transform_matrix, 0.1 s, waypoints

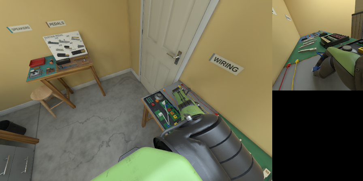R 182 -636 29, -39 -64 -66, -86 51 2, 3, tips 13 33 125, 16 59 127, 7 45 62, -10 43 56. Base. Head -29 52. Camera 116 -37 738, 55 -30 -78, -48 -88 0
matrix: -0.323 -0.862 -0.391 0.182 -0.573 0.507 -0.644 -0.636 0.753 0.016 -0.658 0.029; gripper: 0.003; thumb: 0.013 0.033 0.125; index: 0.016 0.059 0.127; middle: 0.007 0.045 0.062; ring: -0.010 0.043 0.056
base: 0.000 0.000 0.000
head: -0.500 0.899

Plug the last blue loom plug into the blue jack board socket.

matrix: -0.336 -0.869 -0.364 0.182 -0.582 0.495 -0.645 -0.636 0.741 -0.006 -0.672 0.013; gripper: 0.000; thumb: 0.016 0.050 0.120; index: 0.018 0.042 0.121; middle: 0.007 0.045 0.063; ring: -0.010 0.042 0.056
head: -0.491 0.897
